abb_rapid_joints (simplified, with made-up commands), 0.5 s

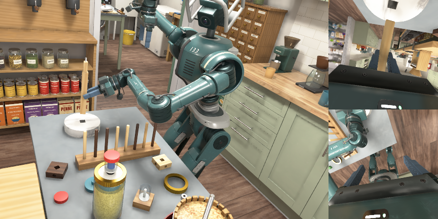R joints 124 30 -81 109 -53 104 -94, 316 -83 1211, 0 0 -100, 0 -100 0, 110. L joints 68 18 -85 102 5 -85 85, 574 16 977, 90 2 -43, -2 100 1, 23. Torso joints 404. Base. Camera 637 1122 1518, -33 -82 -46, -94 29 16
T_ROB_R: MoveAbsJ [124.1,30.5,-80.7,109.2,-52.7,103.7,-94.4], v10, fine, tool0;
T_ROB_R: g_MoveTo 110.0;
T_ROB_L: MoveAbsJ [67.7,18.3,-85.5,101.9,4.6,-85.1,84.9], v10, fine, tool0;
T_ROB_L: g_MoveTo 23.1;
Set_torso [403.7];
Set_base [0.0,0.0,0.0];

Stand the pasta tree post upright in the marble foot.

T_ROB_R: MoveAbsJ [124.1,30.5,-80.6,109.1,-52.6,103.7,-94.4], v10, fine, tool0;
T_ROB_L: MoveAbsJ [65.6,16.3,-85.7,98.5,4.8,-86.1,86.9], v60, fine, tool0;
T_ROB_L: g_MoveTo 0.5;
Set_base [-0.1,-0.1,0.0];
